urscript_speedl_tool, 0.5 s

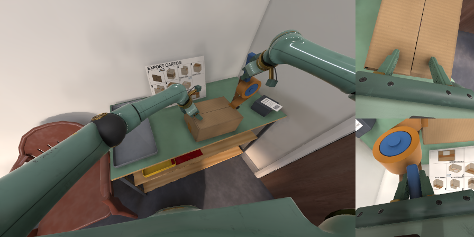R 329 305 520, 1 80 59, -92 24 -30, 22. L 108 482 442, 55 81 19, 32 1 -95, 65. Base. Head -7 50. Camera 632, 0 77 64, 100 0 0

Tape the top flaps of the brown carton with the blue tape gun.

speedl(in_tool([-0.012, 0.077, -0.017, 0.19, 0.01, -0.13]), a=5) # right
rq_move(255) # right
speedl(in_tool([0.000, 0.000, 0.000, 0.00, 0.00, 0.00]), a=5) # left
rq_move(102) # left
set_base([0.000, 0.000, 0.000])
set_head([0.00, 0.00])
